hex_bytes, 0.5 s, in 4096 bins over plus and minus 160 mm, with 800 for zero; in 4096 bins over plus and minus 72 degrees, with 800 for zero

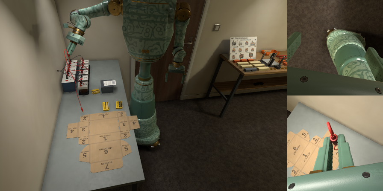R -437 496 991, -39 74 -56, -82 1 58, 11. L 272 714 1051, -2 98 -20, -100 0 8, 110. Base. Camera 1036, 4 64 77, 100 -6 0

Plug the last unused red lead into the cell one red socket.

8027FD803800800800FFF8008008008008008000007F8800800
